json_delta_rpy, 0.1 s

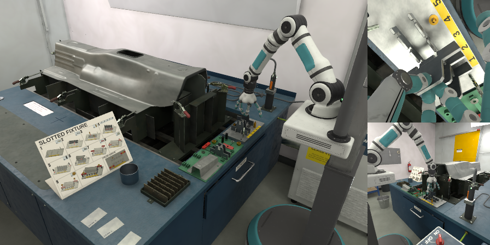R 518 -159 129, 0 0 -100, 0 100 0, 2, tips 0 -7 146, 89 -29 145, 6 8 148, -6 8 147, -89 -29 145. Base. Camera -166 1357 996, 54 -68 -50, -78 -62 0

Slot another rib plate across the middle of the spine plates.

{"arm": {"position": {"x": 0.2, "y": -0.3, "z": -3.9}, "rotation": {"roll": 0.1, "pitch": 0.3, "yaw": 0.0}, "grip": 0.00}}
